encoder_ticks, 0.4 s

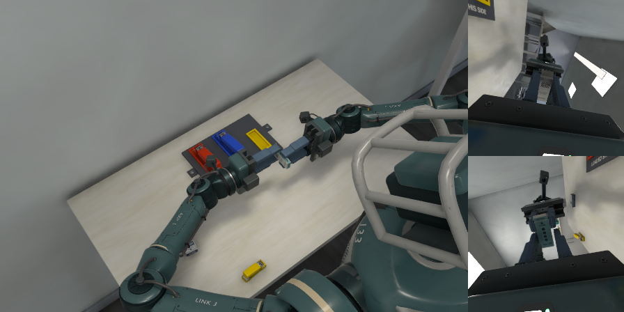R joints 64 54 -85 107 -5 37 -18, 423 -37 145, 2 100 0, 1 0 -100, 32. L joints 77 42 -99 97 10 37 -27, 449 -22 146, -3 -100 0, 0 0 100, 24. Torso joints 256. Base. Camera -68 467 1124, 47 -34 -81, -59 -81 -1
2781,2665,1084,3260,1991,2469,1844,32,2923,2521,923,3154,2164,2468,1738,24,256,0,0,2048

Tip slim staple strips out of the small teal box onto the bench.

2782,2687,1087,3261,1992,2492,1846,32,2931,2536,914,3154,2156,2488,1747,23,256,0,0,2048
